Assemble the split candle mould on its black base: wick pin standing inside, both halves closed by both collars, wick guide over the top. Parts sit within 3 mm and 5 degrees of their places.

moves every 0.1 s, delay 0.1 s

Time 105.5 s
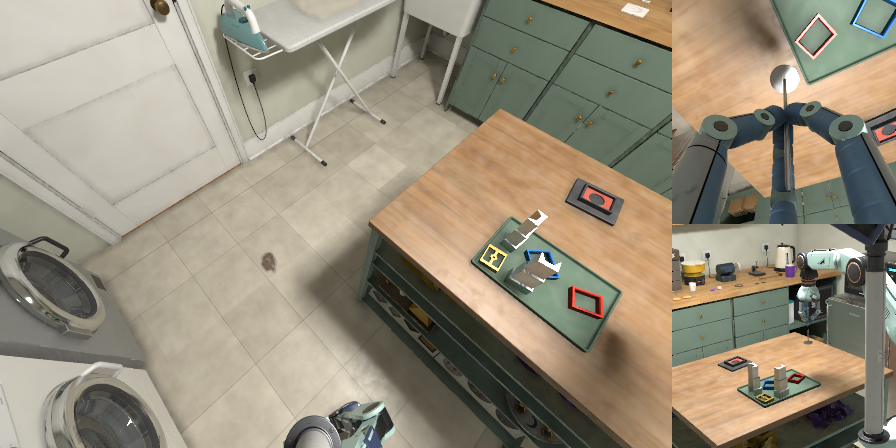C560 R658602284500600500523500597001t500493646i509504647m492504647e586535234 E565560

B491537487
B491538487
B490538487
B490538487
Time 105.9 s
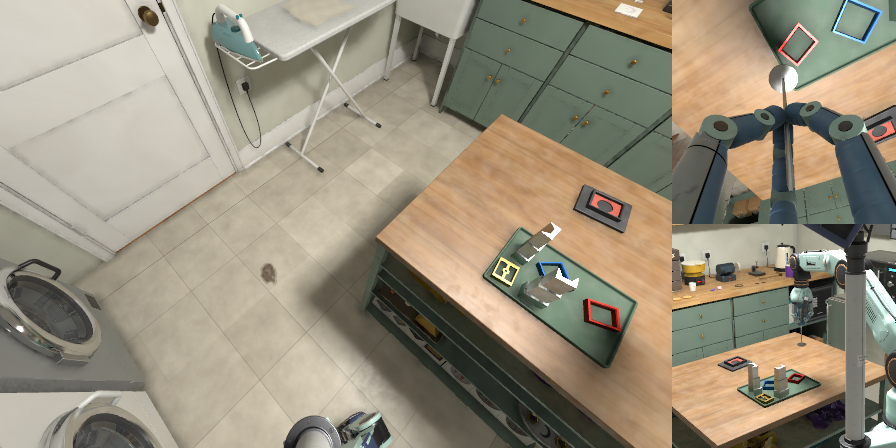C560 R658602284500600500523500597001t500493646i509504647m492504647e587535234 E565560

B490538486
B490539486
B490540486
B490541486
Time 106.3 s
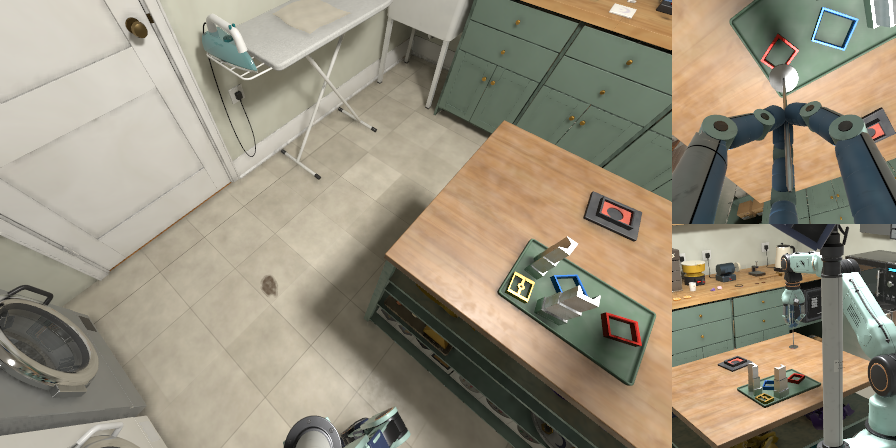C560 R658602284500600500523500597001t500493646i509504647m492504647e587535235 E565560

B490541486
B490540485
B489541485
B489541486
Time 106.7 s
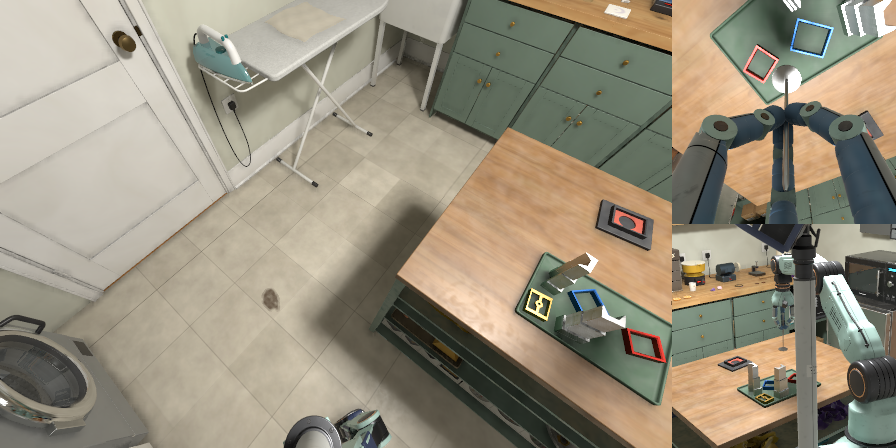C560 R658602284500600500523500597001t500493646i509504647m492504647e587535234 E565560

B489542486
B490542485
B490541485
B489541485
